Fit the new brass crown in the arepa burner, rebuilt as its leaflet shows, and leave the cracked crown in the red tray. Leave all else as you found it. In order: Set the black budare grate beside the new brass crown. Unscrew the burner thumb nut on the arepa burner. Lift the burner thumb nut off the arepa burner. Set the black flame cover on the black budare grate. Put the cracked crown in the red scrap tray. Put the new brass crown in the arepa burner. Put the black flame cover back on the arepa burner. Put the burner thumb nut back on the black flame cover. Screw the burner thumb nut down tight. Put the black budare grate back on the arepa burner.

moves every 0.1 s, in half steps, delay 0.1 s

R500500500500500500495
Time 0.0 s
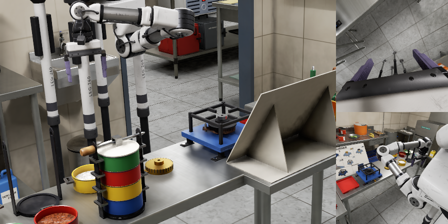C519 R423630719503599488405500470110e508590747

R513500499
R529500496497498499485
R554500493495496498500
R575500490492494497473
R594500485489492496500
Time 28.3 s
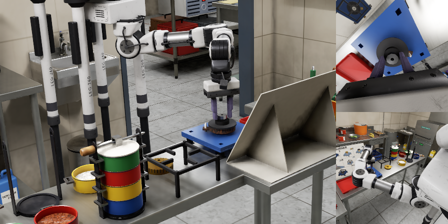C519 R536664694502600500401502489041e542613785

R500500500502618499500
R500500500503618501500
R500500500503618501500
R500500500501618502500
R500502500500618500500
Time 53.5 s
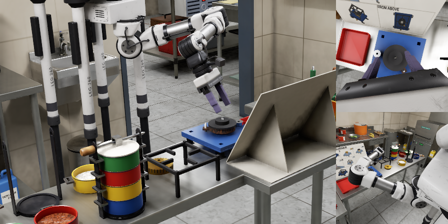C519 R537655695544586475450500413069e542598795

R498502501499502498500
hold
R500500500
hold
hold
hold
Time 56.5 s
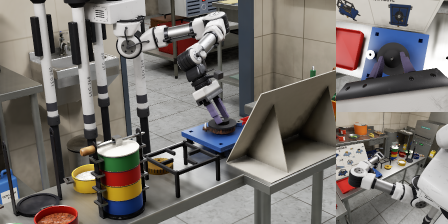C519 R537666694544585472448500415044e544604794

R498450496500504500500
R493448490500508500500
R482452471500514500500
R469464446500520500500
R454478424500528500500
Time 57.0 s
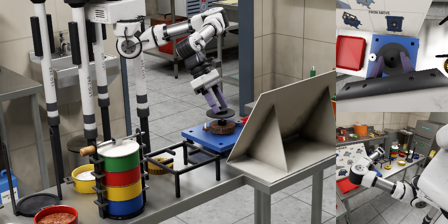C519 R534655689542585469442500419044e542599794

R446488408499532498500
R440494400497532499500
R440498400497534499500
R440498400498534501500
R440498400498534501500
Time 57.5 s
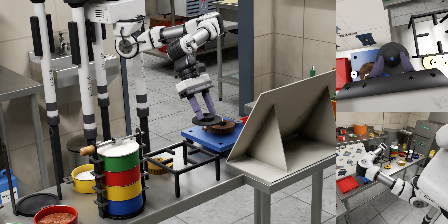C519 R520653666532585459421500438044e537601776

R439498401498534501500
R439498401497534499500
R441498402497532499500
R443500405497532499500
R450508420498528501500
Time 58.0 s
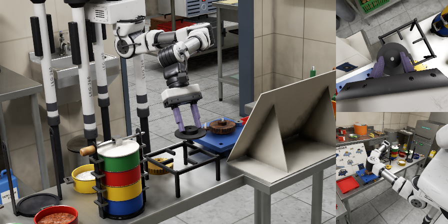C519 R505653640519585451407499463044e525606757

R463518438497524499500
R477526464497516499500
R491526484498510501500
R498516496500504500500
hold
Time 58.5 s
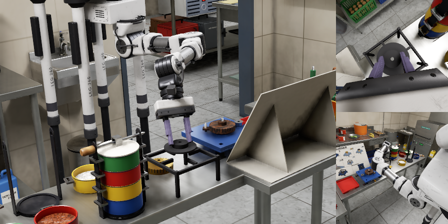C519 R498658629510585448402499479044e517611747

hold
hold
hold
R501508502
R501518502
R501520502
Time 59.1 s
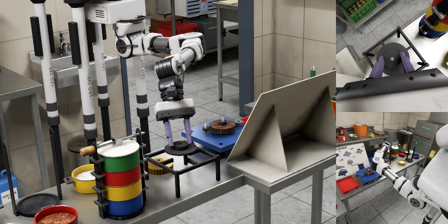C519 R498660629511585449402500479044e517612747

R500514500
R498512501
R498510501
hold
hold
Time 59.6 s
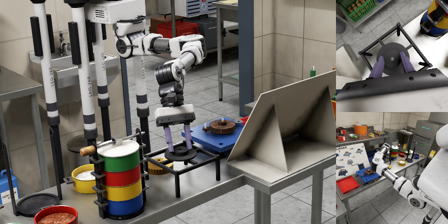C519 R498664629511585449402500479044e517614747

R500500500500500500520
hold
hold
hold
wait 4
R501482502
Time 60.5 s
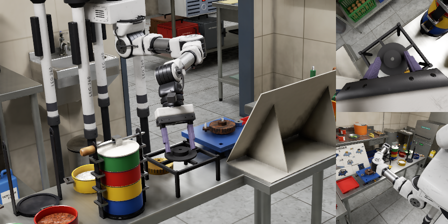C519 R498663629511585449402500479064e517614747

R502462504
R510450517500500500497
R521452536501500502494
R537466562503498501500
R551482582503498501495
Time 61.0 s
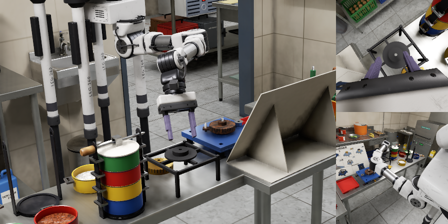C519 R501654634511585449402499479058e520610750

R557494595
R560500600503500501497
R559502603
R560502602
R560502602503500501500
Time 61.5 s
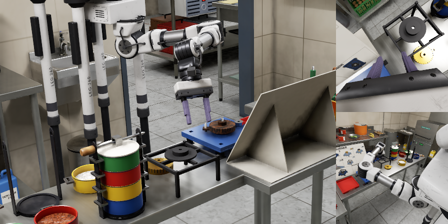C519 R516652659511586450403499478052e536607772

R560502602
R560502600
R559504598503500501497
R552508588
R543514575503498501500
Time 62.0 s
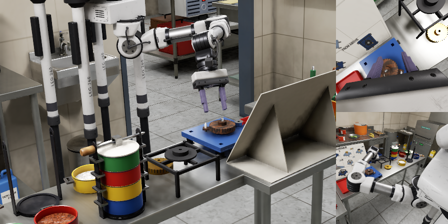C519 R531653684511586451403499478052e545607799

R529520548
R516524526
R506518508
R502508504502500499500
hold
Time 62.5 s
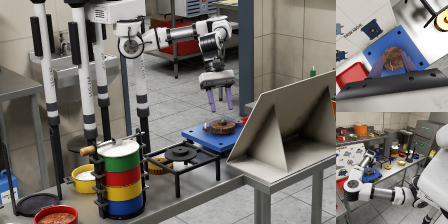C519 R536657693511587451403499477049e547610811

hold
hold
R500518500
R500534500
R500542500
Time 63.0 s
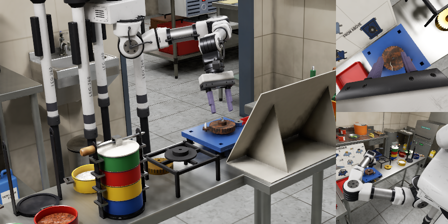C519 R536659693511587452403500477049e547610811

R500536500
R501530502
R501524502
R500514500
hold
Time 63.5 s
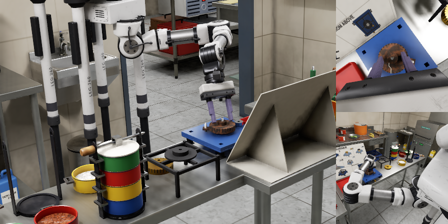C519 R536667693511587452403500477049e547615811

hold
R500500500499500498460
R500500500499500498460
R500500500500500500460
hold
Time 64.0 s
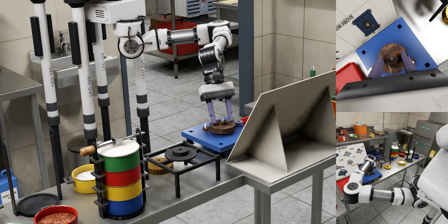C519 R536667693512587452403500477046e547615811

R500500500500500500461
hold
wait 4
R500484500
R500468500
R500452500
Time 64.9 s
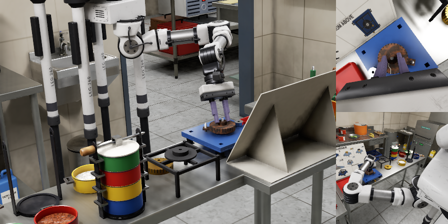C519 R536667693511587452403500477028e547615811

R499448503
R502446504500498500500
R510450507500494500500
R529458520500486500500
R547468535498480501500
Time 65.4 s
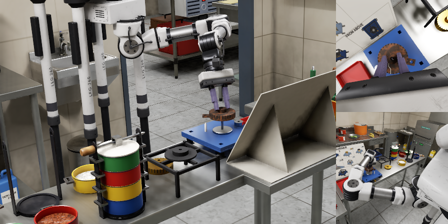C519 R537655694512587452403500475028e547608811

R570482551498474501500
R584492563500470500500
R594498569500466500500
R593498572499466498500
R593502572499466498500
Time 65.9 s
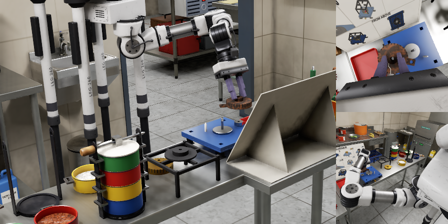C519 R555651707523587456412500453028e546606824

R588508567500468500500
R581518562500470500500
R571528553500472500500
R556538545500474500500
R545546536498478501500
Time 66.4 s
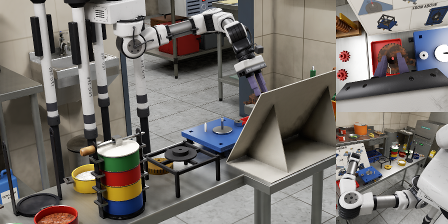C519 R577655723534587464428500431028e544607835

R532554527499478498500
R522558519499480498500
R509550509500486500500
R503536505500490500500
R500516500
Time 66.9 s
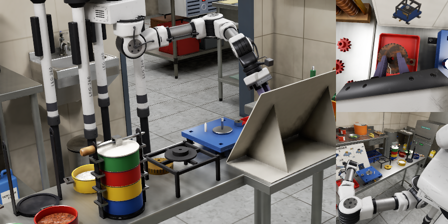C519 R584668729540586470441499419028e545613837

hold
hold
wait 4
R498494501
hold
hold
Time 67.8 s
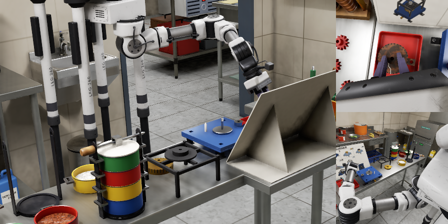C519 R584671729541586471443499418028e545614836

R501498502
hold
R500500500
R500514500
R498528501
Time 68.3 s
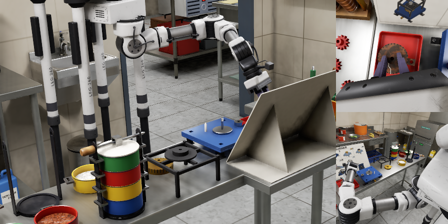C519 R585671729541586471443499418028e545614836

R498534501
R498532501
R500524500
R500516500
hold
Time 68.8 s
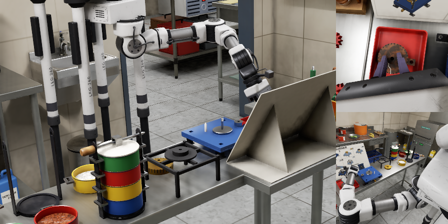C519 R584679729541586471443499418028e545618836

hold
R500502500500500500520
R500500500
hold
hold
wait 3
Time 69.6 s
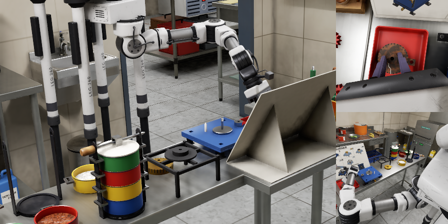C519 R585680729541586471443500418039e545618836

hold
hold
R498482501
R498462501
R497444497500502500500
R490434493
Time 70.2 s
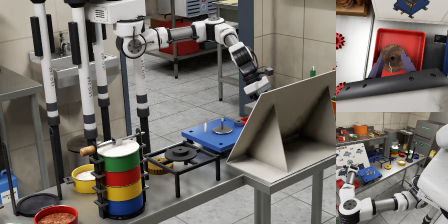C519 R584675729541586471443500418048e545616836

R476428480500504500500
R458426466500506500500
R441438453500508500500
R425452442500508500500
R414470434501506502500
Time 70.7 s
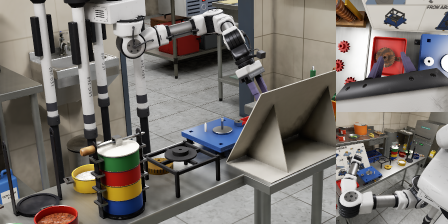C519 R574658722540586469439500421048e545607832

R410480429501506502500
R407492428500506500500
R407498428500508500500
R407500428500508500500
R407500428500508500500
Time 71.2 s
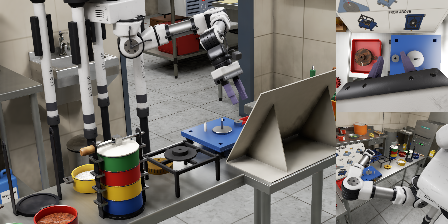C519 R551654704538587467434500424048e546603815

R407500428500506500500
R407500428500506500503
R407500428500508500500
R407500428500508500500
R406500429500508500500
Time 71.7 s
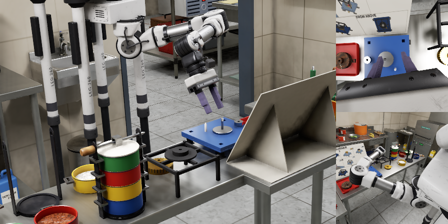C519 R527654686536586465430500429051e543601793

R407498428500506500500
R407498428500506500500
R407500428500508500500
R406504429498508501500
R408510430498508501500
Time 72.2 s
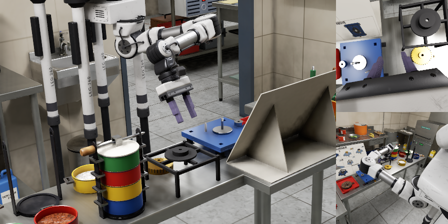C519 R503654667533587463426500433051e533601769

R412522433499506498500
R420536438499506498500
R438552452500506500500
R459562468498506501500
R480554485
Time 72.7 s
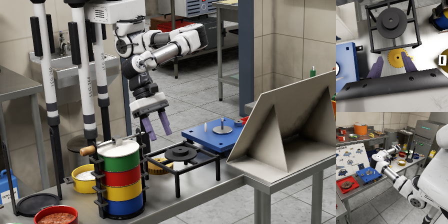C519 R484663652532587461422501437051e519605750

R491540495
R497520499500502500500
hold
hold
hold
hold
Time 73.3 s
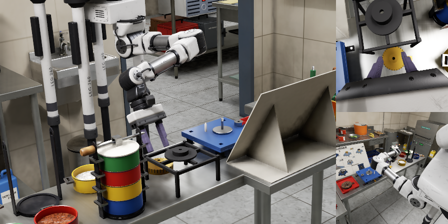C519 R482670651531586460421500439051e517610748

R500518500
R499536498
R499544498
R500538500
R500530500
R500524500
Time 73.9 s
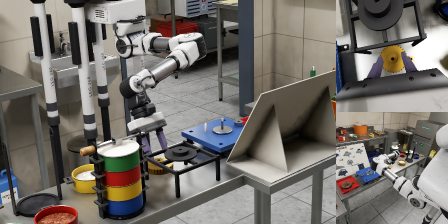C519 R482678651531586460421500439051e517614747

R500514500
hold
hold
R500500500500500500460
R500500500500500500460
R500500500500500500460
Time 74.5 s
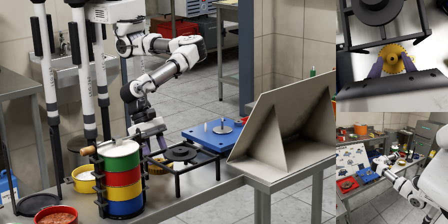C519 R482681651531586460421500439051e517615747

R500500500500500500460
R500500500500500500471
hold
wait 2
R493486510
R486472522
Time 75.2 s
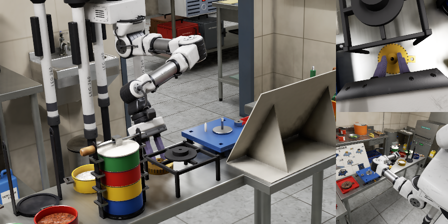C519 R482681651531586460421500439029e517615747

R480456529
R479444532
R484432532500506500500
R495422531500514500500
R506416528500518500500
